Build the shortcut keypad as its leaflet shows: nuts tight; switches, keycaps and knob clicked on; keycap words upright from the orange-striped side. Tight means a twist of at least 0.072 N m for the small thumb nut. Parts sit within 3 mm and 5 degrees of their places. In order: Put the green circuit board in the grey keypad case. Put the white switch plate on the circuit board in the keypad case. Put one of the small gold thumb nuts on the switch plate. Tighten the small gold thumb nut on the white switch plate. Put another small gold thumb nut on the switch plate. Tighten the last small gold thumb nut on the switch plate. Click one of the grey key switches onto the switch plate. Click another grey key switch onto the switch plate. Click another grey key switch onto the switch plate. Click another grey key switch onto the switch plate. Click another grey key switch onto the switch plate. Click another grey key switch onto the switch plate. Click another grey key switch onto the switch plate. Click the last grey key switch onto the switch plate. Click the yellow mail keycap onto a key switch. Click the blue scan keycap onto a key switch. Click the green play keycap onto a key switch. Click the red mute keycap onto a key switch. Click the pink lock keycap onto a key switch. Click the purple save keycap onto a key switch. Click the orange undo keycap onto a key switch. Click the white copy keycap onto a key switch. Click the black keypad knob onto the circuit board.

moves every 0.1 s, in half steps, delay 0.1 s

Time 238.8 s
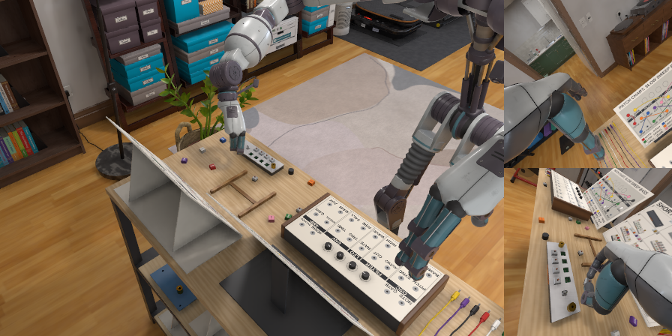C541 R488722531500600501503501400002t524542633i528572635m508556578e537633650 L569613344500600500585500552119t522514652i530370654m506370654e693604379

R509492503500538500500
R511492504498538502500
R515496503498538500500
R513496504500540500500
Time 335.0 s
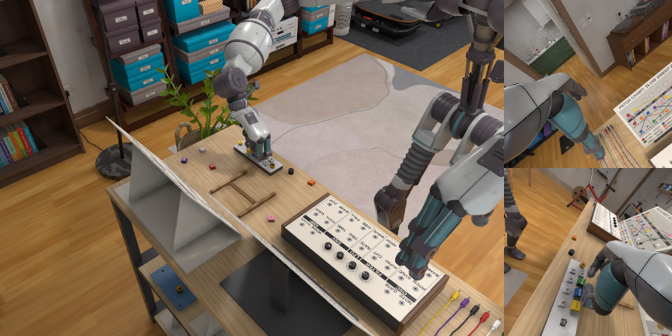C541 R503722523500600500555500416007t524539633i526577636m509554592e529630636 L569613344500600500585500552119t522514652i530370654m506370654e694604379

hold
hold
hold
hold
R509502496
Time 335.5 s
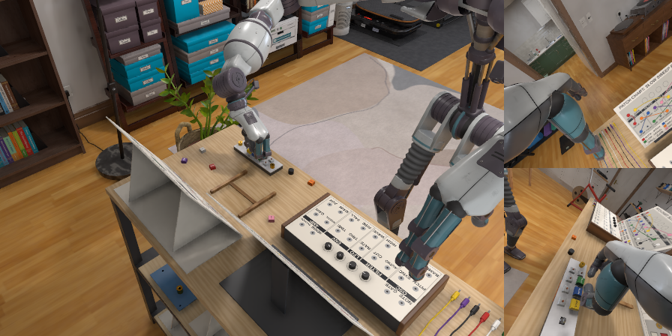C541 R503722523500600500555500416007t524539633i526577636m509554592e529630636 L569613344500600500585500552119t522514652i530370654m506370654e694604379

R519502491
R524502488
R524504488500502500500
R521512492
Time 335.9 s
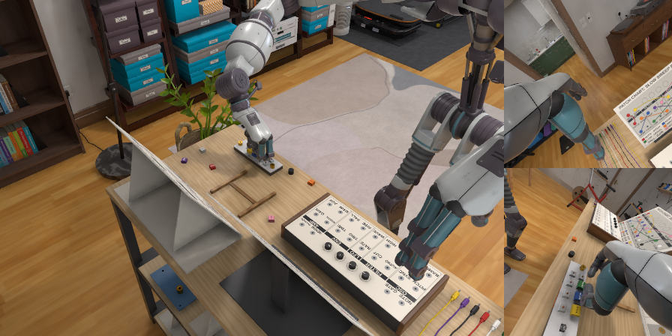C541 R507722521500600500555500416007t524539633i526577636m509554592e529630636 L569613344500600500585500552119t522514652i530370654m506370654e694604379

R513520496
R506520499
R500516498
R498508500
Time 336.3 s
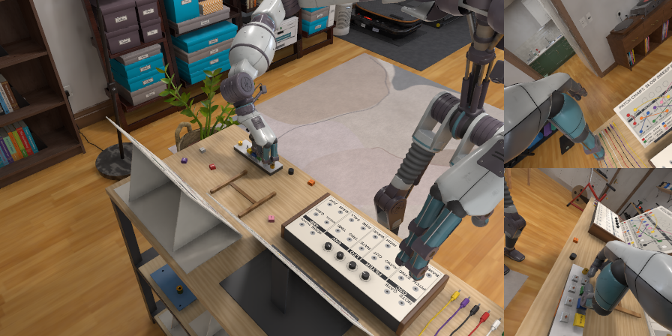C541 R509725520500600500554500416007t524539633i526577636m509554592e530632636 L569613344500600500585500552119t522514652i530370654m506370654e694604379

R500506500
R500506500500496500500
R500506500500490500500
R502506500500488500500t500499502
